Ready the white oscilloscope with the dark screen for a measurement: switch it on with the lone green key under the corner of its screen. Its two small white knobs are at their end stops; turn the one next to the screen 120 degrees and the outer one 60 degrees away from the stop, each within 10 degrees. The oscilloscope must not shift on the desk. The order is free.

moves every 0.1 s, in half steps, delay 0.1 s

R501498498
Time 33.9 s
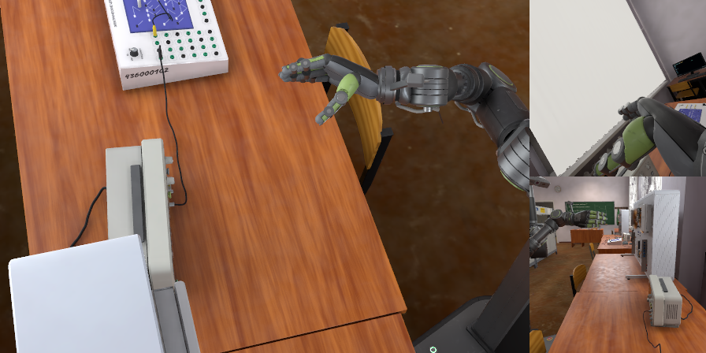C557 R529772466420523445441480578084t516498613i525600610m507602614r489602610l471598591e625820509

Ri499500500m500499500
Ri497500500m499483499r499492502l500498501
R502500496i495500500m499459487r498467499l501481506
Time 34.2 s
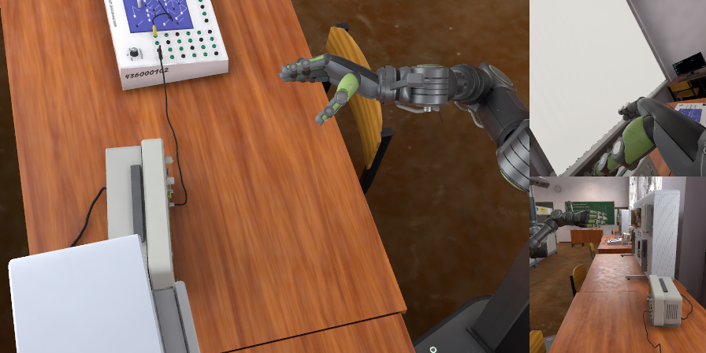C557 R529772466420523445441480578084t516498613i524600610m507601614r489601610l471597591e625820509

Ri494500499m500453466r499447479l502457498
Ri495500499m500470463r500457457l503451476
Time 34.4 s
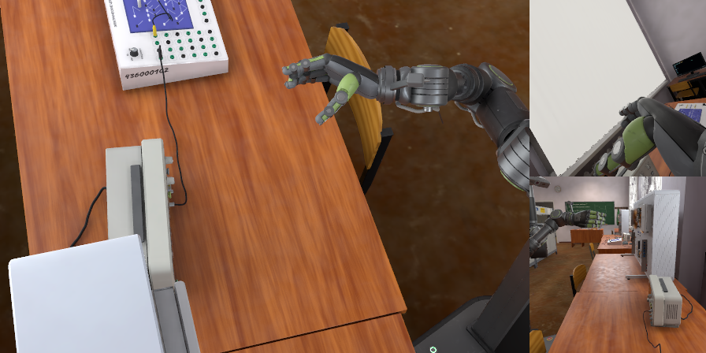C557 R529772466420523445441480578071t516498613i521600610m506571608r487578612l471585596e625820509

Rm501489472r501480457l503469463
R499498497m501497489l501491472
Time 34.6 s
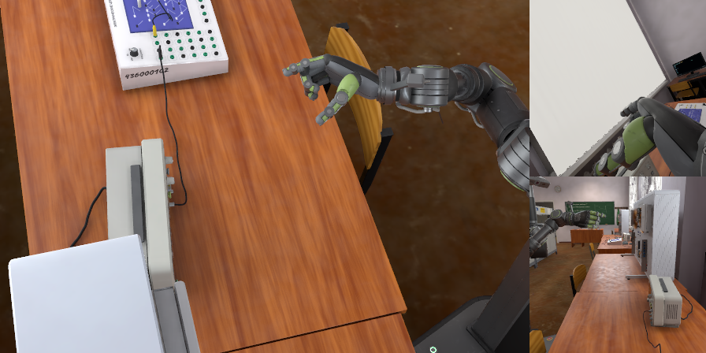C557 R529772466420523445441480578061t516498613i518600609m506551580r487545580l474547580e625820509

Rm500499495
Rm500500497r500500497l500500495
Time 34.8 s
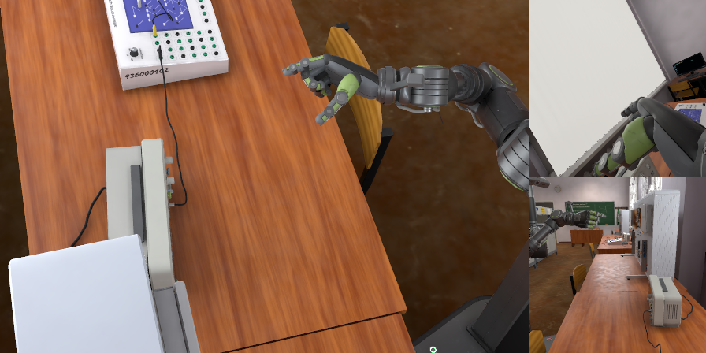C557 R529772466420523445441480578061t516498613i517600609m506550573r488546566l474544561e625820509

R501502498
R502512496m500500499r500500499e502512501
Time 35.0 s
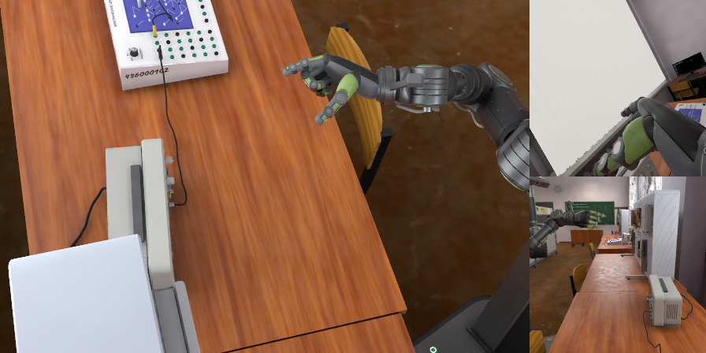C557 R528772466420523445441480578061t516498613i517600609m506550571r488546564l474544559e625819509

R502524496e500526500
R501536498e498540499
